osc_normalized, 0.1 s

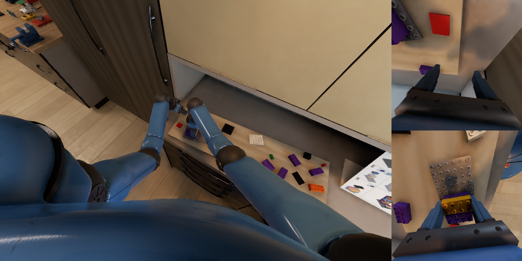R 550 127 814, 0 1 -100, -100 5 0, 62. L 669 253 825, 47 -19 -86, 38 92 0, 77. Base. Camera 93 15 1596, 50 12 -86, 23 -97 0

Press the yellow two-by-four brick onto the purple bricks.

[-0.004, -0.007, -0.033, -0.009, 0.014, -0.003, -0.11, 0.000, 0.000, 0.000, 0.000, 0.000, 0.000, -0.64, 0.000, 0.000, 0.000]
